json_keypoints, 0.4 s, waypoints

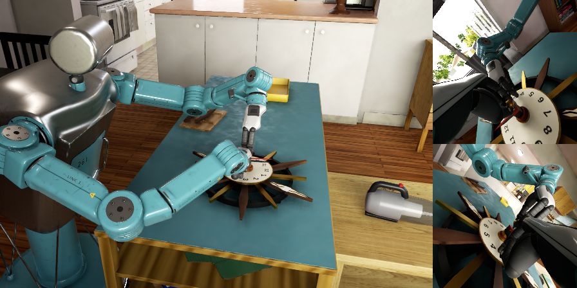R 658 56 57, 7 32 -95, 17 93 32, 0, tips 21 44 80, 17 48 124, 6 44 74. L 667 121 113, 1 -10 -100, -7 99 -10, 0, tips 15 -39 123, 25 -62 126, 6 -47 121. Base. Camera 771 -873 655, -18 87 -47, 98 21 1
{"right": {"points": [649.7, 17.8, 170.3, 656.0, 46.4, 53.5, 659.3, 65.0, 59.9], "thumb": [21.2, 44.1, 80.4], "index": [17.2, 48.1, 124.3], "middle": [6.1, 43.7, 74.4]}, "left": {"points": [665.7, 133.3, 232.9, 666.2, 131.5, 112.5, 667.6, 111.3, 114.5], "thumb": [15.3, -39.1, 122.8], "index": [25.0, -61.8, 126.3], "middle": [6.1, -47.1, 120.5]}, "base": [0.0, 0.0, 0.000]}

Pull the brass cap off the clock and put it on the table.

{"right": {"points": [650.1, 20.1, 156.7, 655.5, 46.8, 39.4, 658.9, 65.5, 45.5], "thumb": [21.8, 44.7, 81.0], "index": [16.1, 52.9, 126.1]}, "left": {"points": [666.7, 133.1, 238.2, 667.0, 131.1, 117.8, 668.4, 111.2, 119.8], "thumb": [19.7, -58.0, 114.8], "index": [20.6, -42.5, 118.7], "middle": [6.0, -51.3, 123.3]}}
